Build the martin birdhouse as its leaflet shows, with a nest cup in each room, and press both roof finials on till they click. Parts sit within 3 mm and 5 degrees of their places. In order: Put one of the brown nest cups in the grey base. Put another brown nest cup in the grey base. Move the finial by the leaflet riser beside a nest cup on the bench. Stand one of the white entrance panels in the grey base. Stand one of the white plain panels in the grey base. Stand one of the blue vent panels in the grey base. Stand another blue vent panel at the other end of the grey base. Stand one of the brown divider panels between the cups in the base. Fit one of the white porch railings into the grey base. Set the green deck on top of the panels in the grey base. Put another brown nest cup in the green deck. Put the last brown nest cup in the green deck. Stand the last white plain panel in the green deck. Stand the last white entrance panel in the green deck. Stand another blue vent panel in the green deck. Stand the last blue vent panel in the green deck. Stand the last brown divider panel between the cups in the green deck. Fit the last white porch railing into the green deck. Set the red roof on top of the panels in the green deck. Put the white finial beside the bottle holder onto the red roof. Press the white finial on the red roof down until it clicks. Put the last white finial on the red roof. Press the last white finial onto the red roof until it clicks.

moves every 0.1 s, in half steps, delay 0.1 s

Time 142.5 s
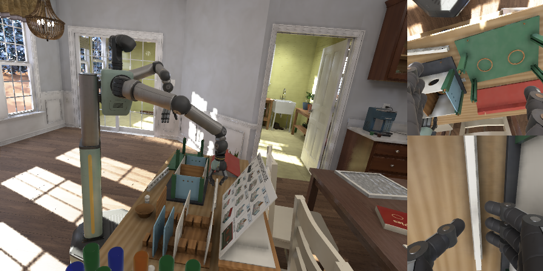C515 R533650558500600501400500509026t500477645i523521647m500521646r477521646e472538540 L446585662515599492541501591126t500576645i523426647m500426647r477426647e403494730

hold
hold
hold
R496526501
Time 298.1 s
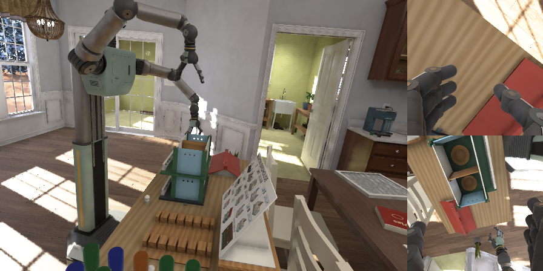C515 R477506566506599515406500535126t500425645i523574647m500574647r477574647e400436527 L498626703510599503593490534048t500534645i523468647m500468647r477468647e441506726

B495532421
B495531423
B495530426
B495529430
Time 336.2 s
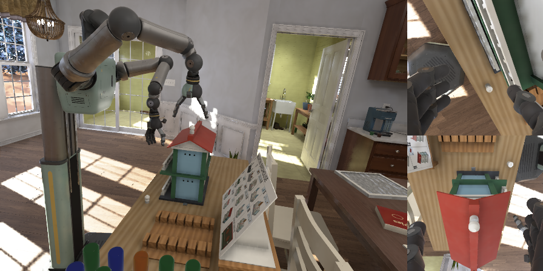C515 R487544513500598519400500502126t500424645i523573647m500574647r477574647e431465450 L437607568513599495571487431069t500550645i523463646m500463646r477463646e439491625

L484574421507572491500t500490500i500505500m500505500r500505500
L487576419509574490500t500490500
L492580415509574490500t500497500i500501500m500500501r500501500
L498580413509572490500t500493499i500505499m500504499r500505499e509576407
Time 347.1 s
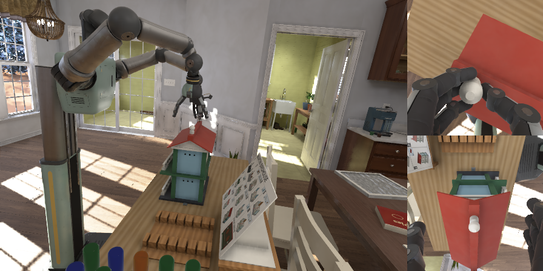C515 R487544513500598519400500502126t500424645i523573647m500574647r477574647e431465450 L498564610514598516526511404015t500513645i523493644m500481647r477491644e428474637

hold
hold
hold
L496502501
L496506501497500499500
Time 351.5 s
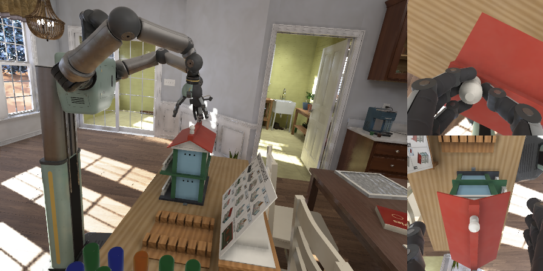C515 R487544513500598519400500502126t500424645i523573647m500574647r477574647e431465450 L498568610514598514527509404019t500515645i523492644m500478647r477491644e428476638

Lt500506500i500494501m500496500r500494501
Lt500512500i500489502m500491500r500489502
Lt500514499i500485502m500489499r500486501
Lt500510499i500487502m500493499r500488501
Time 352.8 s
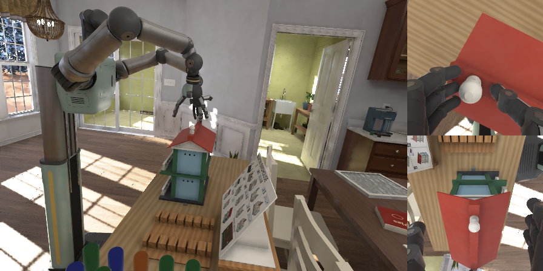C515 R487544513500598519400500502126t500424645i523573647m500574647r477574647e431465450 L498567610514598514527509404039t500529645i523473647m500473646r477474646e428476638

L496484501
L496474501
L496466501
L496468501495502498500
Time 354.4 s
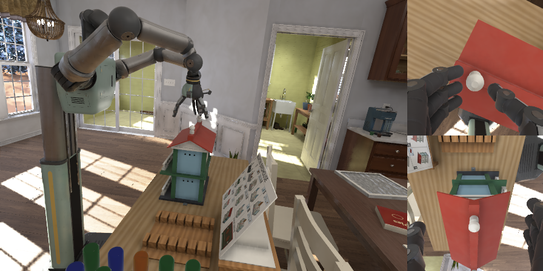C515 R487544513500598519400500502126t500424645i523573647m500574647r477574647e431465450 L498559612520598506525500403030t500525645i523478647m500477646r477477647e422473646

Lt500495500i500505500r500506500
Lt500495500i500505500m500505500r500506500
Lt500495500i500505500m500505500r500506500
Lt500495500i500505500r500506500
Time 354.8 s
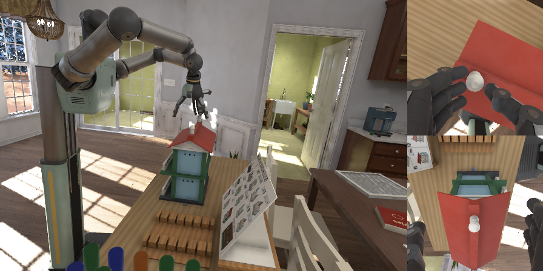C515 R487544513500598519400500502126t500424645i523573647m500574647r477574647e431465450 L498559611520598506525501403019t500519645i523483647m500482646r477484647e422473646

Lt500495500i500505500m500505500r500505500
L497500499t500495500i500505500m500505500
L497504499t500496500
L497508499t500495498i500502499m500502499r500503498
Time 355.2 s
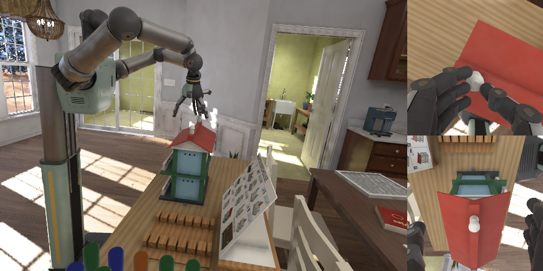C515 R487544513500598519400500502126t500424645i523573647m500574647r477574647e431465450 L498559611520598506525501403008t500514645i523489647m500488647r477489647e423473645

L498510501t500499500i500501500m500501500r500500499
L498510501t500499500m500501500
L496512500t500501500i500499500m500499500
L496516500t500497499i500501499m500501500r500501500
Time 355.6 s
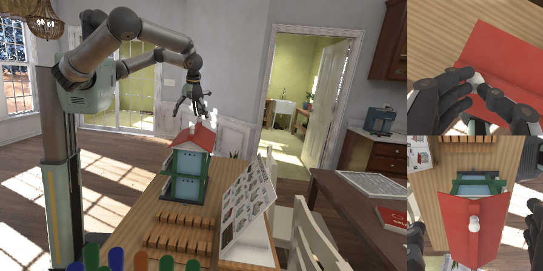C515 R487544513500598519400500502126t500424645i523573647m500574647r477574647e431465450 L498561612520598506525501403005t500512645i523490647m500489646r477490646e423474646

L497520499t500496498i500502499r500503499
L497522499m500503500
L498526501
L498530501
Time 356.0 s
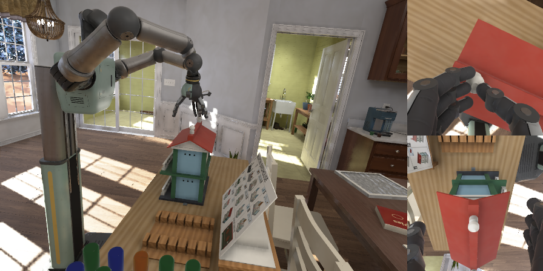C515 R487544513500598519400500502126t500424645i523573647m500574647r477574647e431465450 L498561611521598506525501403006t500511644i523491646m500487646r477492645e423475646

L500500500500500500500
L500500500499500503500
L500502500
hold
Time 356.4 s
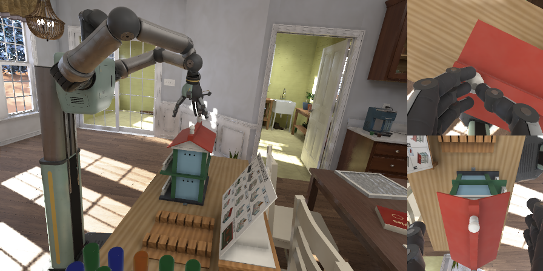C515 R488544513500598519400500502126t500424645i523573647m500574647r477574646e431465450 L498561611520598506525501403004t500509643i523492646m500488646r477493645e423474645

hold
hold
L496476500501502502500
L489448500t500507502i500492502m500495501r500491502
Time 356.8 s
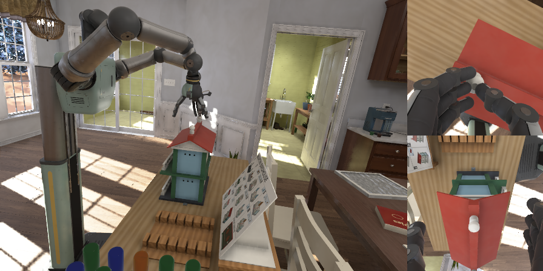C515 R487544513500598519400500502126t500424645i523573647m500574647r477574646e431465450 L498561611520598506525501403003t500509643i523492646m500488646r477493645e423474645

L461432497t500525504i500475503m500479502r500474503e469456507
L424436496t500535503i500468502m500472502r500468502e449448523
L397448497t500532501m500470500r500468500e436454534
L389466498t500524498i500479498m500479498e435462532
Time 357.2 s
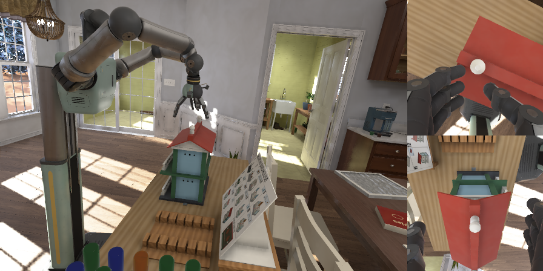C515 R488544513500598519400500502126t500424645i523573647m500574647r477574646e431464449 L487547611520598506524501403045t500531647i523468648m500469648r477468648e412464650

L410482499t500514498e450476527
L440492499m500494499r500495499
L471498498
hold
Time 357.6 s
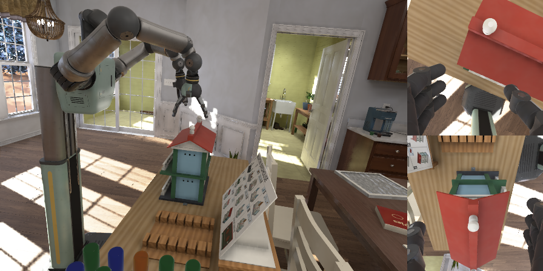C515 R487543513500598519400500502126t500424645i523573647m500574647r477574646e431465450 L470544610520598506524501403079t500549645i523453647m500453646r477453647e404461655

hold
hold
hold
hold
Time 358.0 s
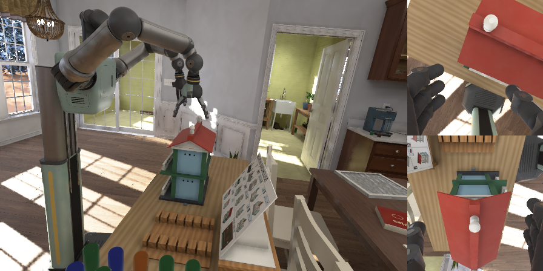C515 R488544513500598519400500502126t500424645i523573647m500574647r477574646e431465450 L470544610519598506524501403080t500550645i523452646m500452647r477452647e404460655

L496498500
L495498498
hold
L497498499
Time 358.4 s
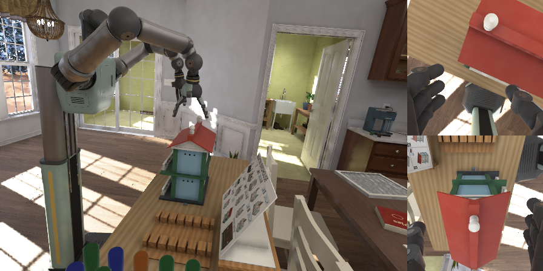C515 R487544513500598519400500502126t500424645i523573647m500574647r477574646e431465450 L470544610519598506524501403080t500550645i523452646m500452647r477452647e404460655

hold
hold
hold
hold
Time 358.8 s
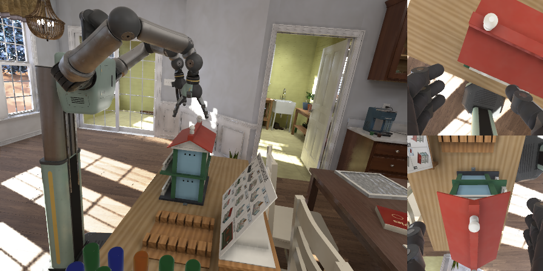C515 R487544513500598519400500502126t500424645i523573647m500574647r477574646e431465450 L470544610519598506524501403080t500550645i523452646m500452647r477452647e404460655

hold
hold
hold
hold
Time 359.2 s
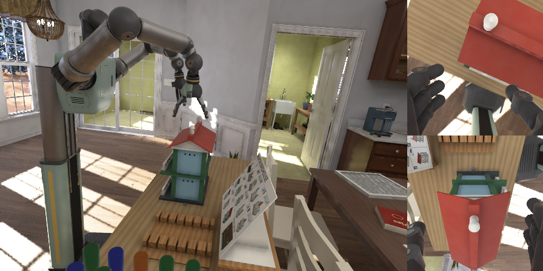C515 R487544513500598519400500502126t500424645i523573647m500574647r477574646e431465450 L470544610519598506524501403080t500550645i523452646m500452647r477452647e404460655

done
